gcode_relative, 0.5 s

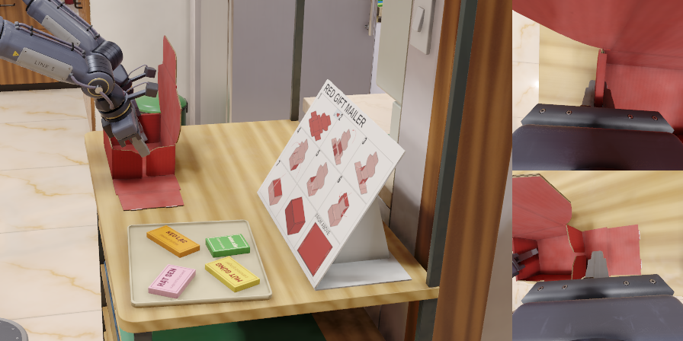R 534 -189 106, 43 28 -86, 2 -95 -30, 0. L 560 105 24, 37 2 -93, 2 -100 -1, 9. Base. Camera 357 -1928 816, 22 89 -40, 97 -23 3

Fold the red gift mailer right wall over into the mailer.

T1 G91 G1 X29.3 Y-91.6 Z-43.1 A22.5 B3.5 C2.3 S0.2
T2 G91 G1 X0.2 Y-0.7 Z-0.1 A0.0 B0.0 C0.0 S0.0
